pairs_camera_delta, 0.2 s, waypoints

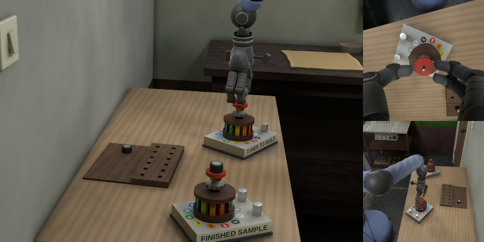R 184 -66 1876, 1 92 39, -36 37 -86, 41, tips 0 -33 159, 15 30 160, -15 31 160. Base. Camera 718, 4 -94 -33

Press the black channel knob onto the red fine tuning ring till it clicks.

position x=-9 y=-16 z=-8 rotation rx=+0.1 ry=+0.1 rz=-0.1 grip=-2 thumb thumb_x=+0 thumb_y=+3 thumb_z=-1 index index_x=+0 index_y=-1 index_z=+0 middle middle_x=+0 middle_y=-1 middle_z=+0 | base forward=+0 left=+0 turn_left=+0.0
